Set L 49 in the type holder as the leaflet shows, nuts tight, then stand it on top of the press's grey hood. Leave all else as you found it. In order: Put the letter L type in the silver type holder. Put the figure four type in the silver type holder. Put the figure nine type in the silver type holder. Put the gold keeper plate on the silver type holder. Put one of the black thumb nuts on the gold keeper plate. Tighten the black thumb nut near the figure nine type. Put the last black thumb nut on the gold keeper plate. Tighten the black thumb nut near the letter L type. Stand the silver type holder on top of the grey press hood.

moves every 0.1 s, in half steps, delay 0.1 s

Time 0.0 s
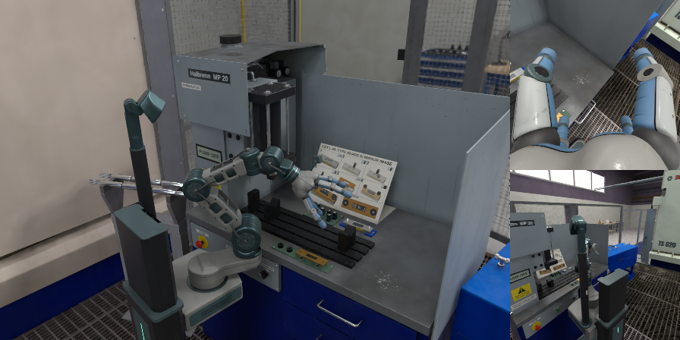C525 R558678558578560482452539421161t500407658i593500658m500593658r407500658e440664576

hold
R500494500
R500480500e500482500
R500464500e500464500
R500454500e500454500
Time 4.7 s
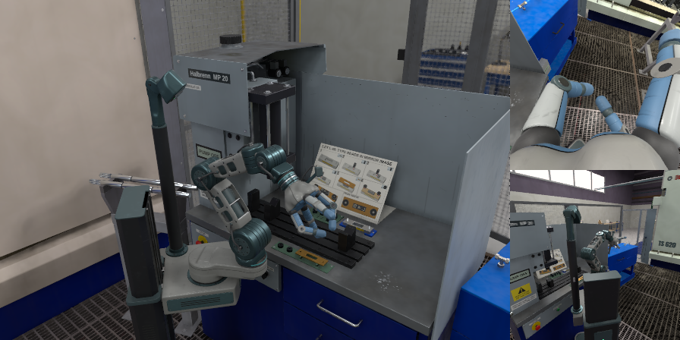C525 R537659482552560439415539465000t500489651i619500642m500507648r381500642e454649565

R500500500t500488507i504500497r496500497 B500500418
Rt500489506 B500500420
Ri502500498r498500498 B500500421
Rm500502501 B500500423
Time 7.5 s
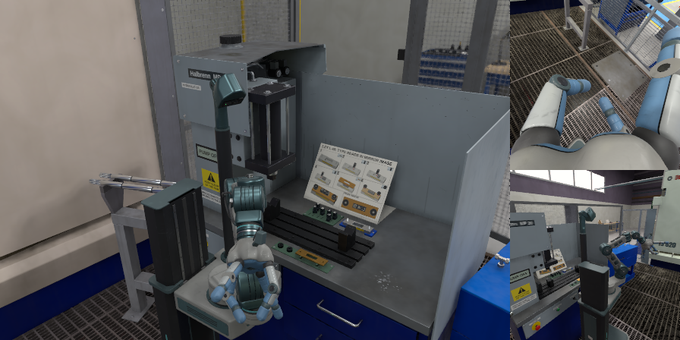C525 R491659413501560420412539528028t500476657i624500638m500523657r376500638e481649530

B501500523
R502500501 B501500529
B502500535
B503500540
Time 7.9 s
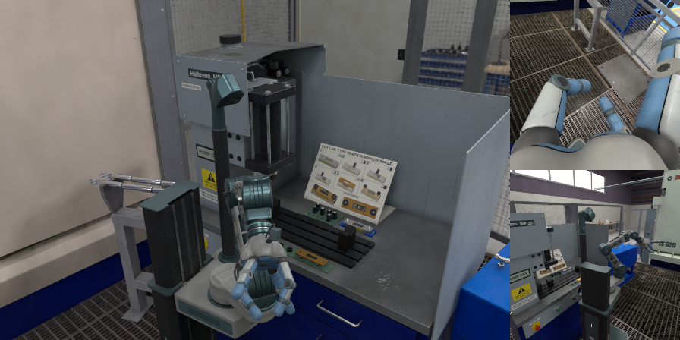C525 R502659416508560420410539520028t500476657i624500638m500523657r376500638e482649532

B503500545
B502500550
B503500555
B504500559
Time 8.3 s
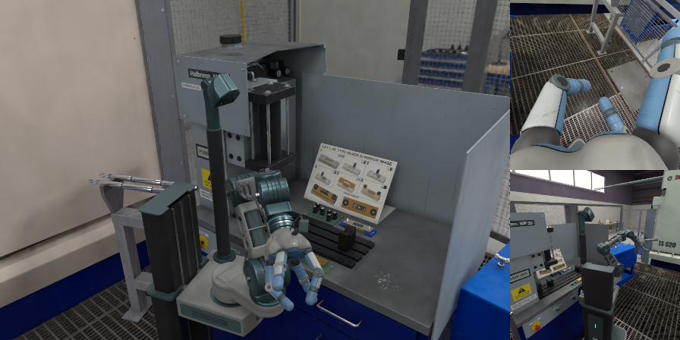C525 R521659424520560422408539506028t500476657i624500638m500523657r376500638e483649535

R503500500 B504500563
B504500567
B504500571
B504500574
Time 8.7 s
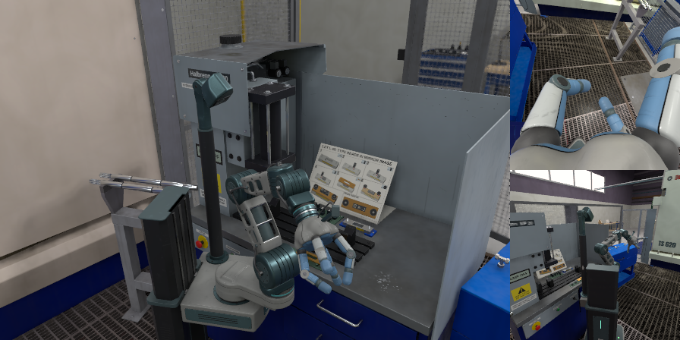C525 R544659439535560428409539487028t500476657i624500638m500523657r376500638e484649540

B504500577
B505500579
B505500581
R503500501 B505500582
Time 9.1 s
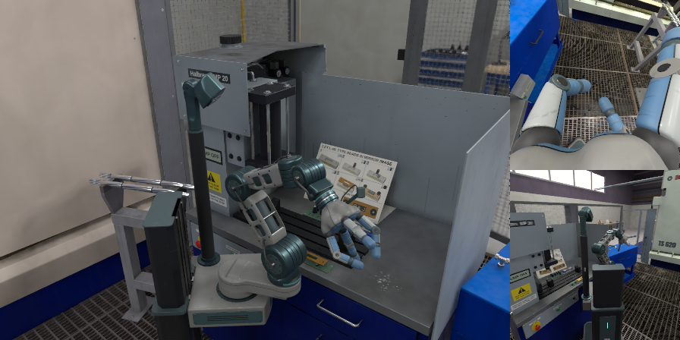C525 R566659463552560439414539466028t500476657i624500638m500523657r376500638e484649546

B505500583
B505500584
B505501584
B505501583
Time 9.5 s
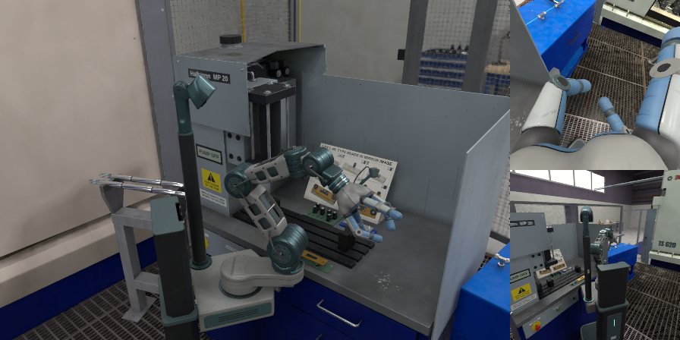C525 R583659493566560454426539445028t500476657i624500638m500523657r376500638e482649552

B505501581
B505501579
B504501578
B504501576
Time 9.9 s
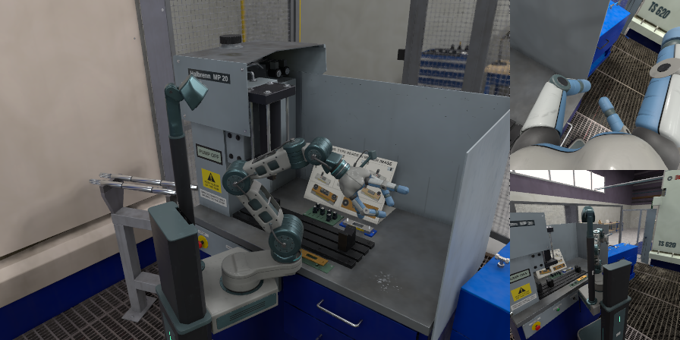C525 R591659525575560472442539428028t500476657i624500638m500523657r376500638e478649557

B504501572
R501500498 B504500568
B504500565
B504500562
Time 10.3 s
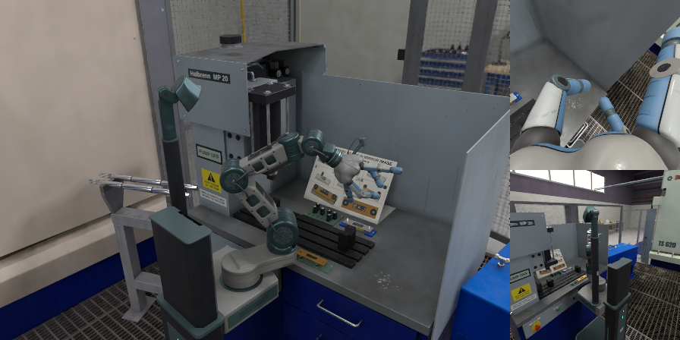C525 R591659553579560489459539418028t500476657i624500638m500523657r376500638e474649561

B504500557
B503500552
B502500547
B502500542
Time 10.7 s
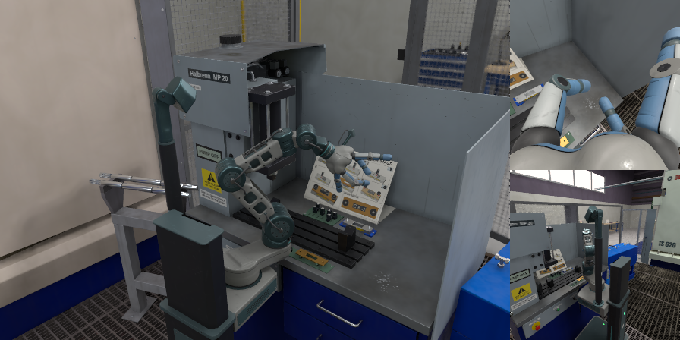C525 R587659575580560502473539412028t500476657i624500638m500523657r376500638e470649563

B502500536
B502500530
R501500498 B502500524
B501500519
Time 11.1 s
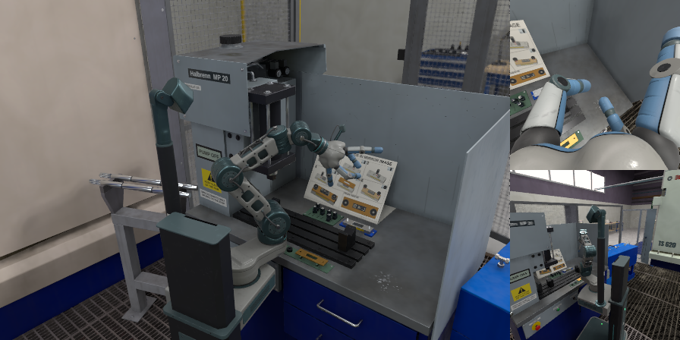C525 R583659587580560510482539410028t500476657i624500638m500523657r376500638e468649564

B501500513
R500500497 B500500507
hold
hold
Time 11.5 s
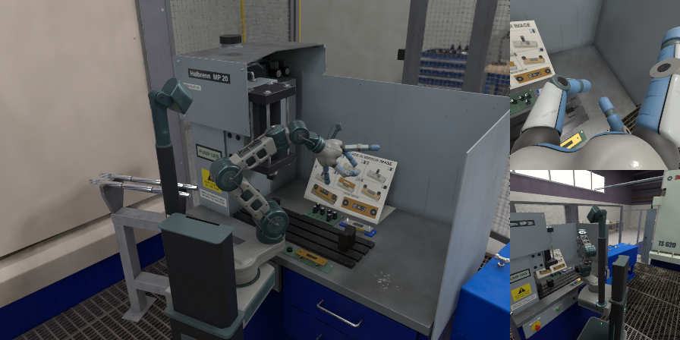C525 R582660590579560512484539409028t500476657i624500638m500523657r376500638e468649564

hold
hold
hold
R501502501497498500500
R503504506492492500500
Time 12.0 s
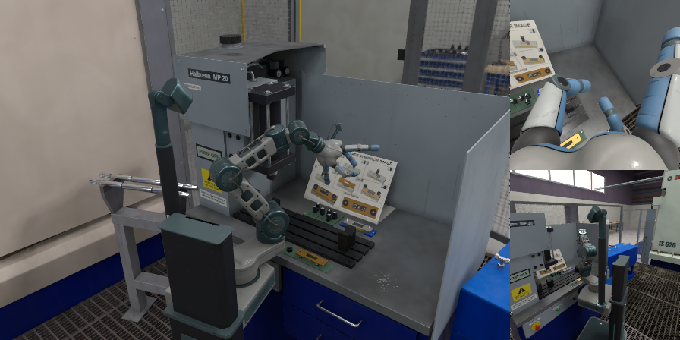C525 R582660590579560512485539409028t500476657i624500638m500523657r376500638e468649564

R503508511484486499500
R505512515479480500500
R507516520473474500500
R508520524467470500500e514490499
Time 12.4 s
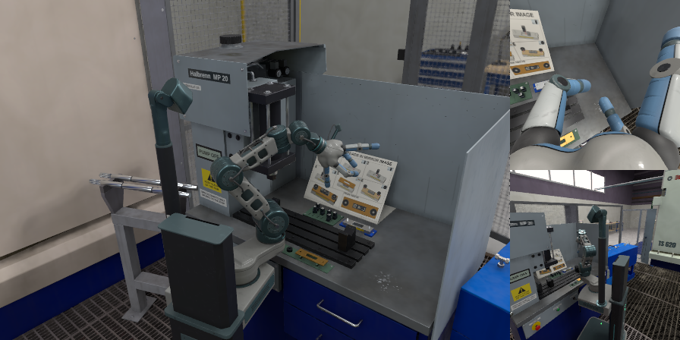C525 R583662593578561513496526404028t500476657i624500638m500523657r376500638e469648565

R508524529460464499500e515490498
R507526534456456498500
R509528535453452498500
R509532538450448498500
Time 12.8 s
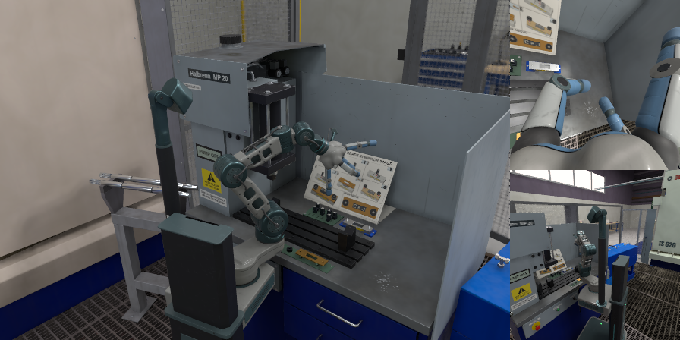C525 R585667599574565516525496403028t500476657i624500638m500523657r376500638e473646565

R506538544446442497500
R505540545445438495500
R502542545443432494500
R499544548442428493500
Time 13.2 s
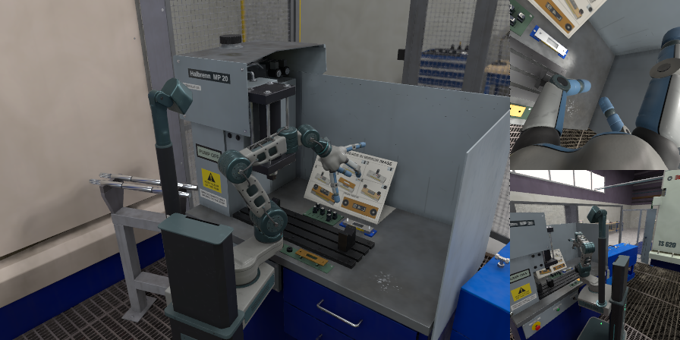C525 R586675608568570520562460432028t500476657i624500638m500523657r376500638e477643568

R497548551443426491500
R495550553443422491500
R492550550443420491500
R489550550446418488500
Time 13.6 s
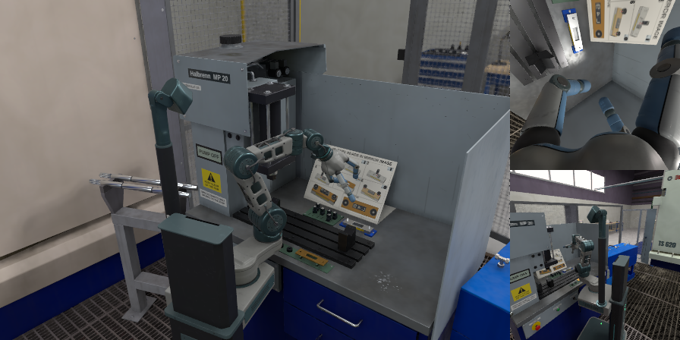C525 R585686620560576525579439498028t500476657i624500638m500523657r376500638e483640570

R485552552447416487500
R482552549450416487500e525490517
R481552548453418487500e524490522
R478550545457420488500e522492520
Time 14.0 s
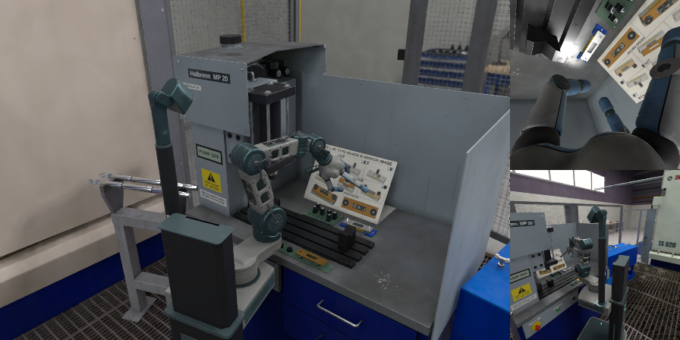C525 R582697630551581528553445565028t500476657i624500638m500523657r376500638e489638573

R476550541460422488500e522494520
R475548536463424487500e521496519
R475544536467426489500e519496518
R475540534470430489500e519498518
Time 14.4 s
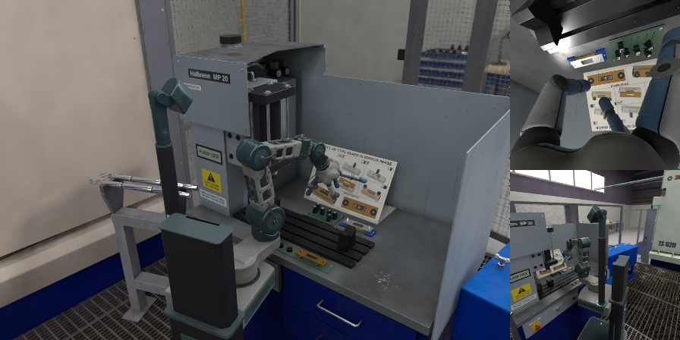C525 R576708639541586530500467594028t500476657i624500638m500523657r376500638e493637578

R476538529474436490500e518498516
R476534524478442491500e513498515
R478530521481448491500e512498514
R481528518483454492500e510498512
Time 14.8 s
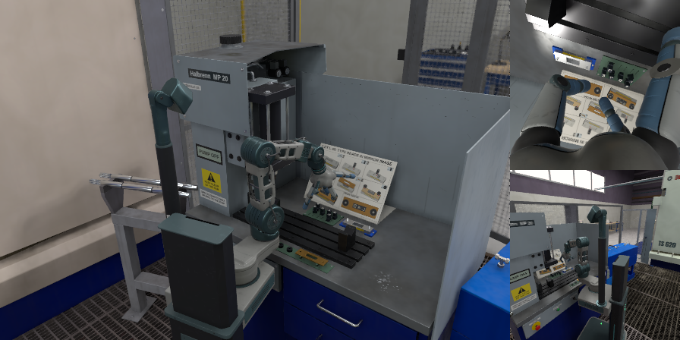C525 R571716645533589532454486588028t500476657i624500638m500523657r376500638e497636581

R482524516487462493500e509500511
R485518513490470496500e506500508
R489512509493478496500
R493508505497484497500
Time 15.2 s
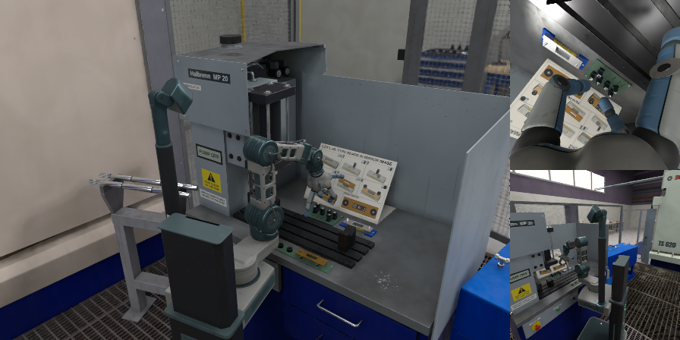C525 R567721648529590531432496573028t500476657i624500638m500523657r376500638e498636583

R496504502499492499500
hold
hold
R506506511495500506500
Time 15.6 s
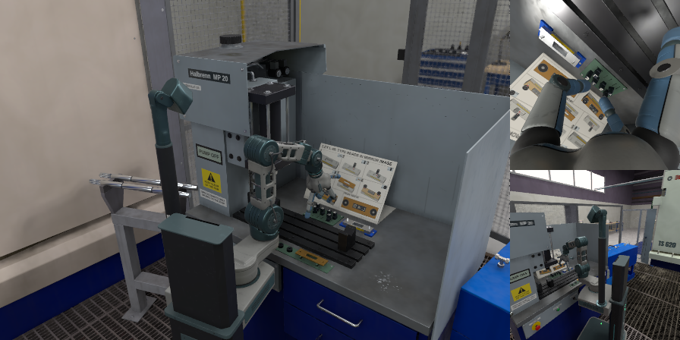C525 R566722649528591532428498569028t500476657i624500638m500523657r376500638e498636583

R514514523491500510500
R519526539484500515500
R523536549477500519500
R528546553474500522500
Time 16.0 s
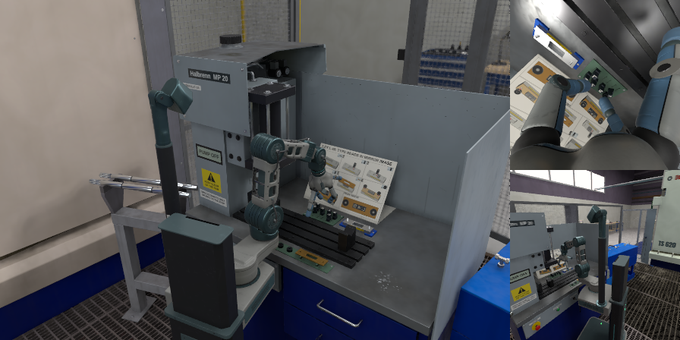C525 R569726655520595523428498569028t500476657i624500638m500523657r376500638e510638595

R531554552473500524500
R523554540477500522500
R514550526481500518500
R506540514488500510500
